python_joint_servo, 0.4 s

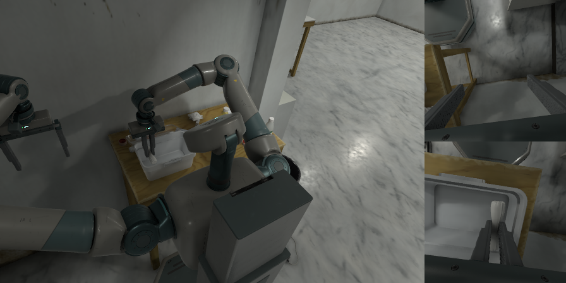R joints 118 7 -98 107 -64 79 -84, 452 74 107, 0 0 -100, 1 100 0, 15. L joints 157 65 -128 110 122 -104 41, 435 428 246, 0 0 -100, 0 100 0, 128. Torso joints 457. Base. Camera -324 303 903, 61 -43 -67, -51 -86 9
right.servo_j([2.058, 0.128, -1.709, 1.872, -1.123, 1.372, -1.465])
right.gripper.move(0.015)
left.servo_j([2.738, 1.126, -2.230, 1.927, 2.131, -1.824, 0.714])
left.gripper.move(0.128)
torso.move(0.457)
base.move(0.000, 0.000, 0.000)

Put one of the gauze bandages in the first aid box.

right.servo_j([1.965, 0.105, -1.809, 1.930, -1.258, 1.264, -1.402])
right.gripper.move(0.014)
left.servo_j([2.738, 1.127, -2.230, 1.928, 2.130, -1.823, 0.715])
